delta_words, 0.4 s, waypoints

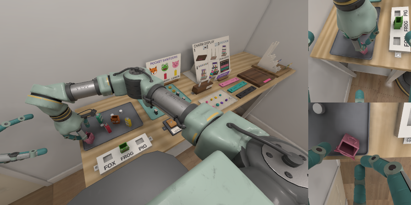R -321 480 256, 0 100 0, -3 0 -100, 35, tips 0 -56 146, 9 5 147, -9 5 147. L -397 363 175, 52 57 64, 84 -21 -50, 142, tips 0 82 147, 71 -41 147, -71 -41 147. Base. Camera 577, 0 72 70, 100 0 0

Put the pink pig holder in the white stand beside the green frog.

R right 1 down 51 away 2 close 1t500500500i500500500m500500500 L right 0 B500500500
